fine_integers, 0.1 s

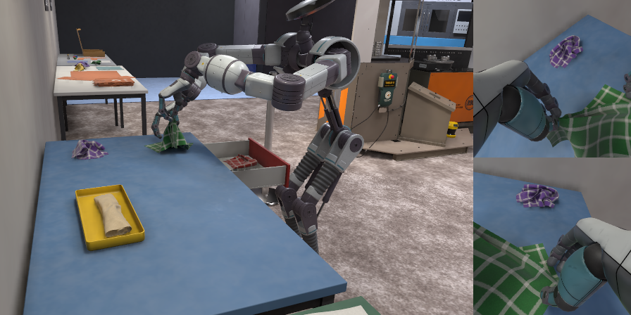R 790 -74 891, 9 34 -94, 97 -24 1, 38, tips 21 29 153, 30 87 154, 6 87 155. L 801 91 1018, -4 1 -100, -100 0 4, 0, tips 22 -51 152, 32 -66 154, 5 -65 153. Base. Camera 1183 1773 1433, -36 -87 -33, -93 37 4
79019,-7391,89070,-22822,-17878,-4167,3805,2078,2863,15278,3009,8714,15424,579,8703,15478,80083,9118,101810,22061,-22067,-469,0,2163,-5140,15166,3176,-6634,15366,503,-6534,15295,0,0,0

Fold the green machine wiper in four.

79098,-7180,88470,-22832,-17878,-4189,3805,2074,2827,15274,3037,8808,15454,580,8668,15497,80093,9130,101937,22068,-22067,-459,0,2473,-7643,14032,2924,-4890,14581,628,-5824,14941,-3,3,0
